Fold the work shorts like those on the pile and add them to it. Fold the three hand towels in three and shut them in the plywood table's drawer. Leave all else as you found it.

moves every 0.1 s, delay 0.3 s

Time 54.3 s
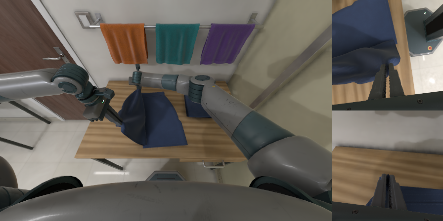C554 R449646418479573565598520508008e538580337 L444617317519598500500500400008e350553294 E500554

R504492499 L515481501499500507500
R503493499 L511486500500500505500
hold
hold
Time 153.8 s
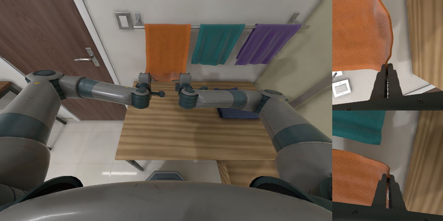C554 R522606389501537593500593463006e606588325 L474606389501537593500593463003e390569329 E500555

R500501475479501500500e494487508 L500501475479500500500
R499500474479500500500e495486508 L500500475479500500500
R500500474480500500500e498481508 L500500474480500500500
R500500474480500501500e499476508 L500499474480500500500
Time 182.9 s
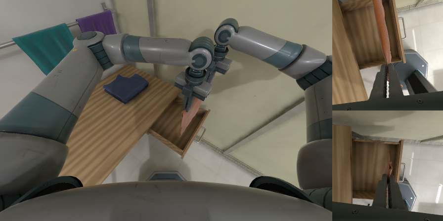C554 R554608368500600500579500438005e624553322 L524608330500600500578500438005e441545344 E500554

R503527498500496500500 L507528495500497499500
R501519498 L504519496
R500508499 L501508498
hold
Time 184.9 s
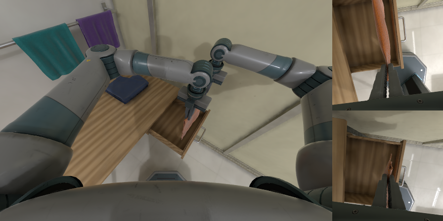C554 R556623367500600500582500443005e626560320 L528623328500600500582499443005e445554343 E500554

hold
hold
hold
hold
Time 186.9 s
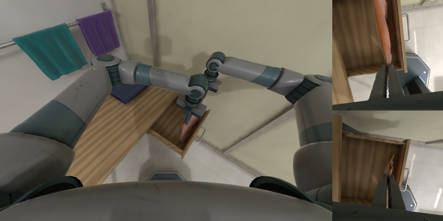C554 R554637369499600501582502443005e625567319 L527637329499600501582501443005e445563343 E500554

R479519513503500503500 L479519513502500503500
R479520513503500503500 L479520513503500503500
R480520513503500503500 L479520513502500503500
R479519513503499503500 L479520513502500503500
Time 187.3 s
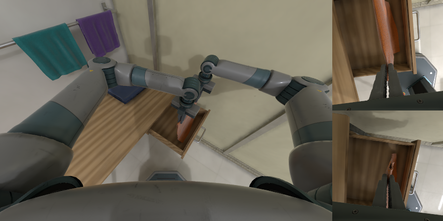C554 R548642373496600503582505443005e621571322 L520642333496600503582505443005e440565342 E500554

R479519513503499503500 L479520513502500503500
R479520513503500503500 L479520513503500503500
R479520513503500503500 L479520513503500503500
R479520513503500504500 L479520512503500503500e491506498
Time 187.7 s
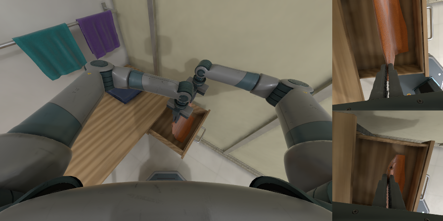C554 R541650378492600505582509443005e615576324 L513650338492600505582509443005e436568342 E500554

R479520513 L479519513502500503500e490506498
R479519513502500503500 L479519513502500503500e491506498
R479519513503500503500 L479519513502500503500e491506498
R479519513503500503500 L479520513503500503500
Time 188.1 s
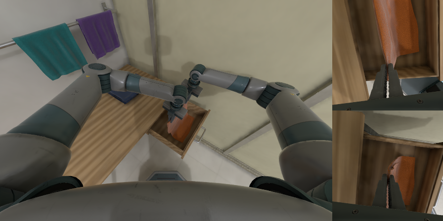C554 R534657383489599508581514444005e609581326 L506657343489599508581514444005e432571341 E500554

R480519513503500504500 L479520513503500503500
R481518512503500503500 L480519512502500503500
R487513508 L486513508
R492506504 L493506504501500501500
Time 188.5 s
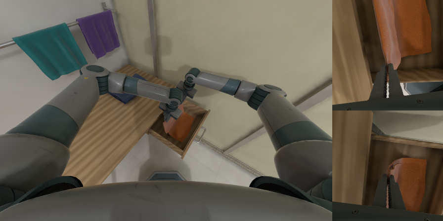C554 R527664388485598510581518444005e603585328 L499664348485598511581518444005e429572340 E500554

R498500501501500501500
hold
hold
hold
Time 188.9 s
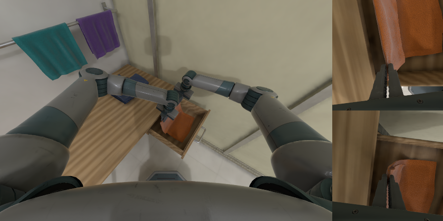C554 R523669390484598512581520444005e598588328 L495669351483598512580521444005e426574339 E500554

R499499499
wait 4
R504498496501500501500e505497499 L504498496501500501500
R508497493502500502500 L508497493502500502500
R512496491502500503500 L512496491502500503500
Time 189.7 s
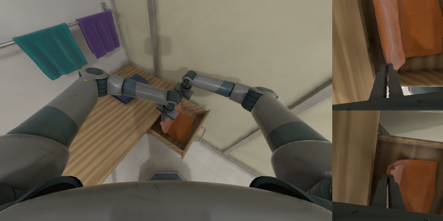C554 R522669391483598512580521444005e598589328 L495669351483598512580521444005e426574339 E500554

R513495491502500504500 L513496490502500503500
R513495491502500504500 L513496491502500503500
R512496491502500504500 L512497491502500503500
R511500491502500503500 L512500492502500503500
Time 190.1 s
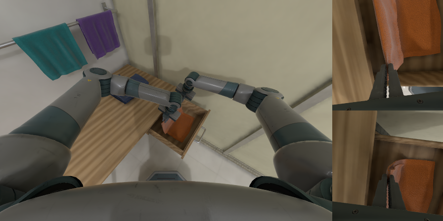C554 R525668389481597514580524445005e602588327 L498668349480597514580524445005e430575340 E500554

R511503492 L512503492502500502500
R510505493501499502500 L512505492502499502500
R511505494501499502500 L511505492
R510506493501499502500 L511506491501499501500
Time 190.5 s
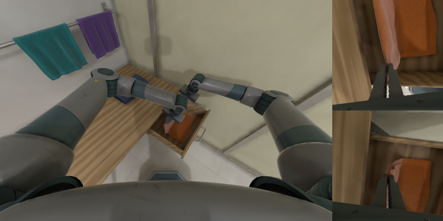C554 R530668386477596516579528445005e610588323 L502668346477596516579528445005e437575340 E500554

R510506493502499502500 L512506491501499501500
R511508492501499501500 L512508491
R512510492500499500500 L513511492500499500500
R512512492 L513513491
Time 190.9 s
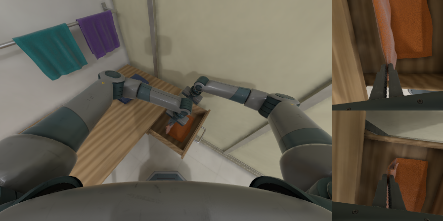C554 R533670384475595516579530446005e614589319 L506670344475595517579530446005e442578340 E500554

R513513492500499498500 L513514491499499499500
R513513491500499498500 L514513491e514508496
R512513491 L514513491499499498500
R512513491499499499500 L514513490
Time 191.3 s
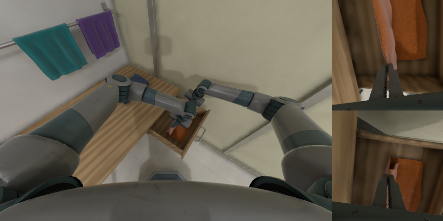C554 R538674382474595516579530447005e617591316 L511674341475595517580530447005e448581338 E500554

R513514491499499499500 L514514490
R513516492499499498500 L514515491499500498500
R513518492499499497500 L514517491499499497500
R513519492498499497500 L514519491498499496500
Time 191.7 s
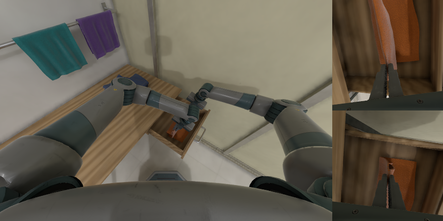C554 R542679379476596516580528448005e620592314 L516679338476596515580528448005e452584337 E500554

R513519492498499497500 L514520491498499496500
R513519491498499497500 L515520491498499496500
R513519491498499496500 L515520491498499496500
R512519492498499496500 L513519492498499496500
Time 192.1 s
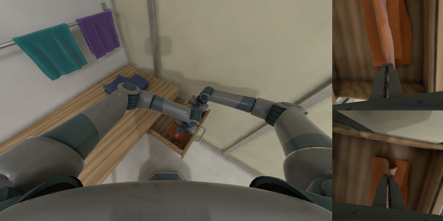C554 R547685376479597513582525448005e621594312 L521685335479597513582525448005e456589334 E500554

R510518493498499496500 L510518493498500496500
R509518494498500496500 L509518494498500496500
R508516495498500496500 L508517495499500496500e505509494
R506511496 L506511496499500497500e504506496
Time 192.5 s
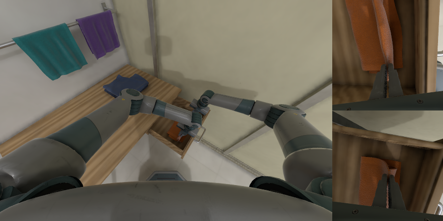C554 R552693374482598511583521448005e620596311 L526693333483598510583520448005e459595331 E500554

hold
R501501498500500499500
L499499499
hold
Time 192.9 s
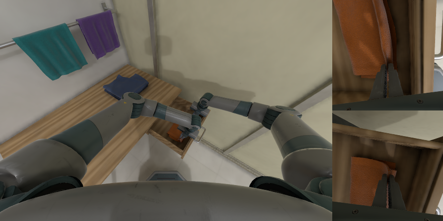C554 R555698372486599509584516448005e619598311 L529698331486599509584516448005e460599329 E500554

L500499499
R500498499499499498500 L502499498499499498500
R501498498498497496500 L505499496498498497500
R502498498497497495500 L506499495497497496500
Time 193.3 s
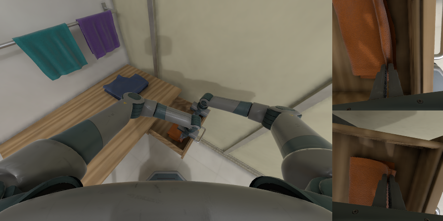C554 R555698372486599509584516448005e619598310 L529698331487599508584516448005e460599329 E500554

R501499497497496494500 L507499495497496495500
R502499497497497494500 L507499495497496495500
R502499498497497495510 L506499495498497495504
R502498498498498497504 L504499495498498496500
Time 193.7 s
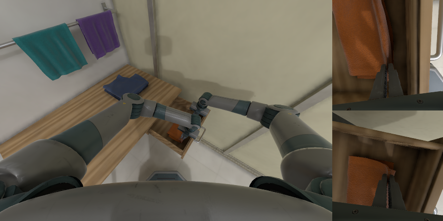C554 R555698372490599506586512450005e618598312 L531698330490599506586511449005e459600329 E500554

L502499497499499498508
R500499498500499499506 L501499498
R500499499
hold
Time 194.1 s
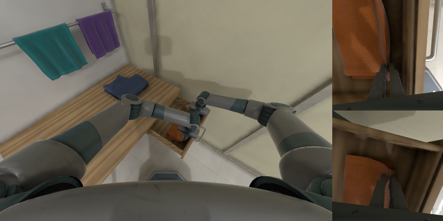C554 R556698371495600503588506452011e615597314 L533698329495600503588506452017e457601328 E500554

R499499499500500500509 L499499499500500500509
R499499499
R500498499 L499498499
R500492499 L500493499
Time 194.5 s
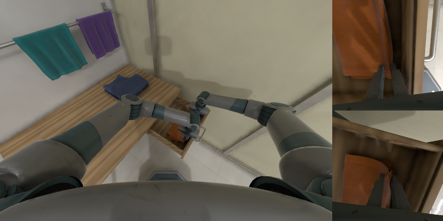C554 R556698371495600503588505453026e615597314 L534698329495600502588505453026e457601328 E500554

R500486499 L500487499
R500482499500501500500 L500483499
R500481498 L499481499
R501481498 L499481499500501500500
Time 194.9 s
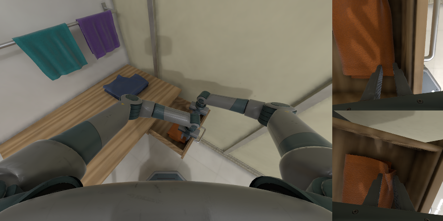C554 R557697371495600503588505453026e615597314 L534697329495600502588505453026e457601328 E500554

R500479498500501500506e505488503 L498480500500501500506
R497474498500502500500 L493474500500503500500
R493467496500504500506 L487467500500504500506e486478513
R491462495500506500500 L482461501500506500500e482474515
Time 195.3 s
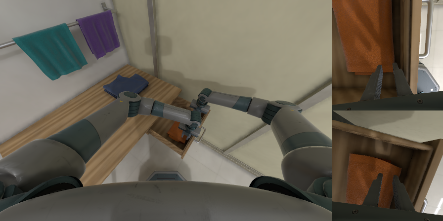C554 R557691371495600503588505452026e618594314 L534691329495600502588505452027e456598330 E500554

R490459494500507500506 L481460500500506500506e481473514
R491459494500507500500 L481460500500507500500e481473513
R491459495500506500506 L482460500500506500506
R491460495499506500500 L482460501500506500500
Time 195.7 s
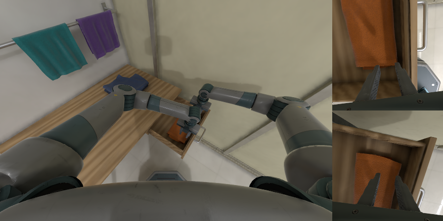C554 R555680370495600503585506448044e620589315 L530680329496600503585505447044e452591334 E500554

R490461494499507500508 L481461501500507500507
R488465491500510500500 L475465502500510501500
R485469487501513500507 L471469503500513501508
R484473485501514500500 L467473504501515501500
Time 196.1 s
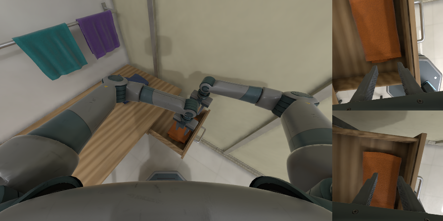C554 R552666368495600503581506441058e622583316 L524666329496600504581505441057e445582338 E500554

R483474485501515501508 L466474504501515501507
R483474485500516501500 L465475505501515502500
R483474484500516501507 L465475505501516502508
R483474484501516501500 L466475505501516502500
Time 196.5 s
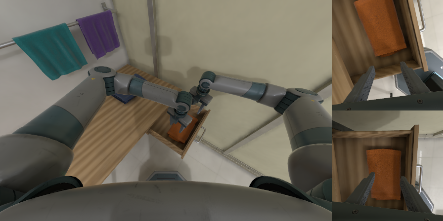C554 R547655364496600505571507430073e623580317 L514655331496600505571506429072e436573341 E500554

R484476485501515501500 L468476504501515501500e468475499
R488483490 L477482502500510501500e478481499
R494491494500505500500
hold
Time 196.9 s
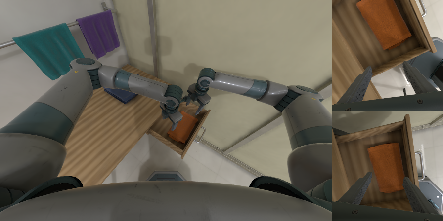C554 R543648360496600507558508419080e622578319 L504648332496600507558508419080e424565341 E500554

hold
hold
hold
B502501507
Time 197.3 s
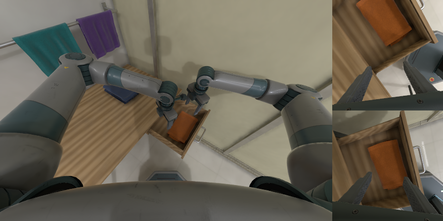C554 R540643358496600508550509414080e621578320 L498644333496600507550509414080e419560341 E500554

B505504518
B509506531
B512509543
B515511554
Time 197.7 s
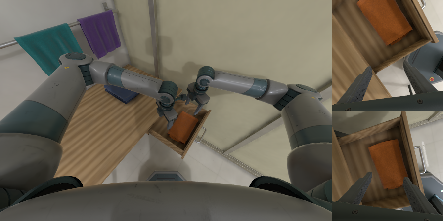C554 R540643358495600508550509414080e621578319 L498643333495600508550509414080e420560342 E500555

B517513563
B519514569
B520515574
B521516577
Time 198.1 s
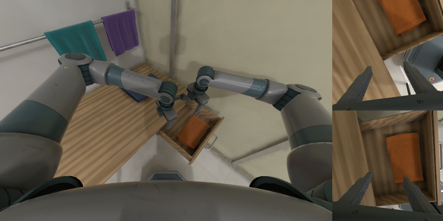C554 R539644358495600508550509414080e623578316 L498644333495600507550509414080e422560342 E500554

B520516577
B520515575
B519514570
B517513563
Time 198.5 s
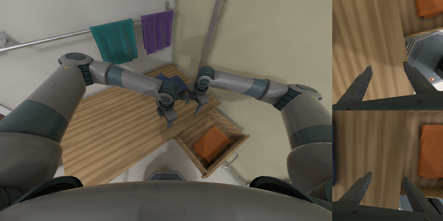C554 R540644357496600508550509414080e624578315 L498644333495600507550509414080e423560342 E500554

B514511554
B512509544
B509506533
B505503520
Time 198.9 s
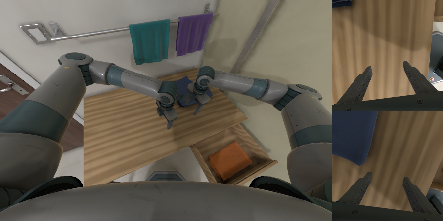C554 R540644357496600508550509414080e624578316 L498644333495600507550509414080e422560341 E500554

hold
hold
hold
hold
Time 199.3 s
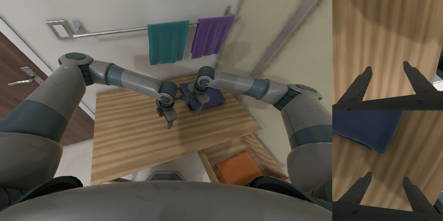C554 R540643357496600508550509414080e622578319 L498644333496600507550508414080e420560341 E500554

hold
hold
hold
hold
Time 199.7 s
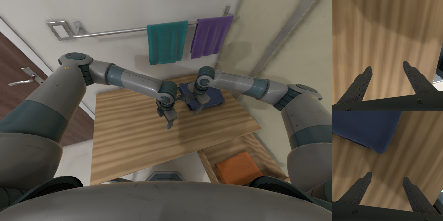C554 R540643358496600508550509414080e621578320 L498644333495600507550509414080e419560341 E500554

R497492505506504501500 L496492512506504501500
R495485511512509503500 L492485526512509503500
R493479516516512504500 L489479536516512504500
R493477516517513505500 L488478538517513504500
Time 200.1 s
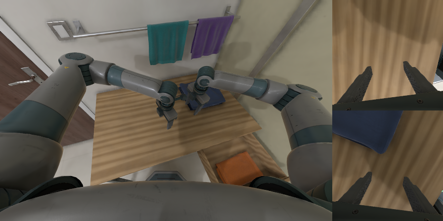C554 R540643358496600508550509414080e621578320 L498644333495600508550509414080e419560341 E500554

R493477517518513504500 L488477539518513504500
R493477517518513504503 L488477539518513504503
R493477517518513504500 L489477538518513504500
R493477516517512504500 L490477538518513504500e490477498
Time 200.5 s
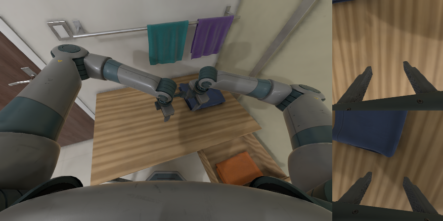C554 R538637363493596527537527411080e622577319 L495637346493596526537527411080e418554342 E500554

R494477516517512504500 L489477538518513504500e489478497
R493476516517512504500 L490476538518513504500e489482496
R494476515518513504500 L490475537518513504500
R494476515518513504500 L490476537517513504500
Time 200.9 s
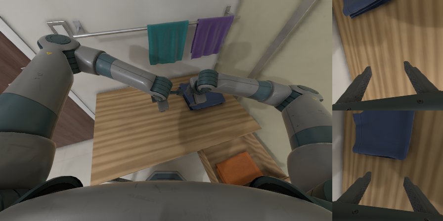C554 R536629369495588547521547415083e622578319 L491629359495588547521547414083e415546341 E500555

R495475516518513504500 L490475538517513504500
R495476516518512504500 L491477536518511504500
R496482521518506504500 L493481531519506504500
R497487525519500503500 L496487525520500503500e510506504
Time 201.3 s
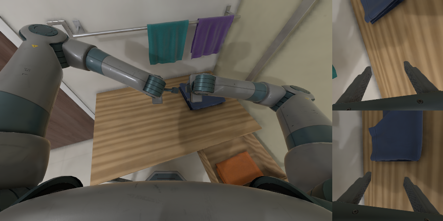C554 R534621375499576565506565424083e618580321 L488621373500576565506565424083e410540339 E500555

R499492529520496502500 L499491521520496502500e519512507
R499493530521494501500 L501492519520494501500
R499493530521493501500 L500492518520493501500
R498492529521493501500 L499492518521493501500
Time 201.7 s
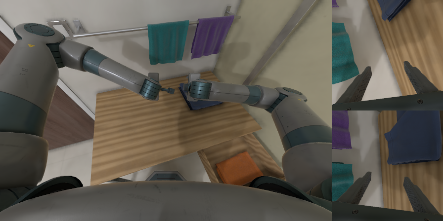C554 R533615383501560580498580440083e616584321 L486616384501560580498580440083e408539338 E500555

R497491529520493501500 L498492518521493501500
R497491528520493501500e507511490 L498492518521493502500
R498491528520493501500e506511491 L499491517521494502500
R498492527521493502500e504512491 L499491517520494502500
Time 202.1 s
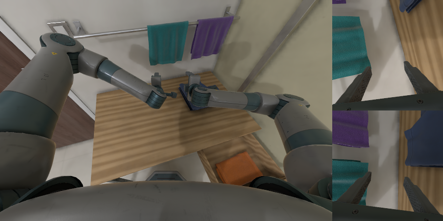C554 R532614393495541591500591459083e619587317 L485614390494542591500591458083e415546341 E500554

R497491527521493502500 L499491516520494501500
R497491526521494502500 L499492516520494501500
R496493525521494502500 L498493515521494502500
R495495523521495504500 L496496515521495504500e518532498
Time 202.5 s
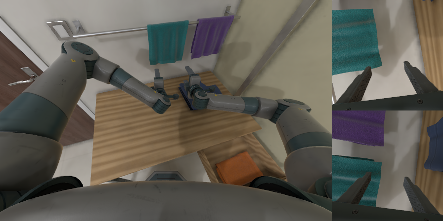C554 R532610404486515598500599485083e622591313 L485610398485515598500599485083e424553343 E500555

R494497522521495504500 L496497515521496505500e511540495
R494498521521496505500 L495499515521496505500e508543493
R493498521521496505500 L495498515521496505500e510542492
R494499521521496505500 L496498514521496505500e513541491
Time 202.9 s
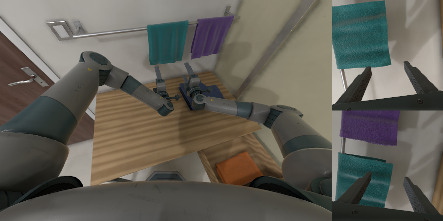C554 R530608414479489597497599510083e619597311 L484608403479490597497599510083e432561343 E500554

R494498520521496505500 L496498513521496506500e514541489
R494498518520496504500 L497499512520496505500e516538488
R494498511514496503500 L497499507514498504500e511528491
L498499503
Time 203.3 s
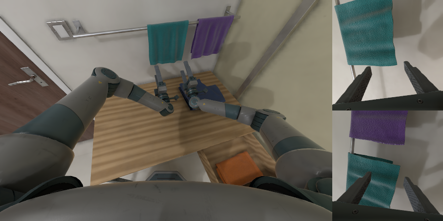C554 R529608422476464590490593534083e611605311 L483608409475464590490593534083e435575340 E500555

hold
L500498498500500500500
hold
R499499501 L499499500
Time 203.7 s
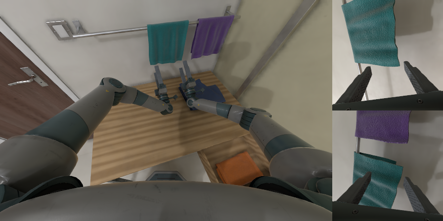C554 R527608426474450582485587548083e601608315 L483608412474450583485586548083e439585337 E500554

R497500508503500501500 L498499505502500501500e501509497
R494501516506500502500 L496498511505500502500e501516494
R492502521508500502500 L494499515508500502500e502523490
R491501523507501502500 L493498516508500502500e503523490
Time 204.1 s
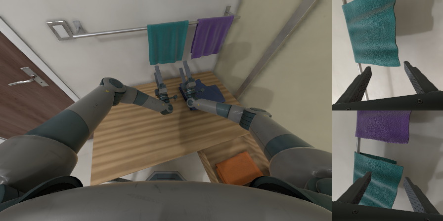C554 R527608426474450583485587548083e601608315 L483608412474450583485586548083e439585337 E500554

R492496520505501501500 L494495515e500519492
R494491517 L495490514e496512495
R495488514 L495487514e494507497
R495487514 L495487513e494506497
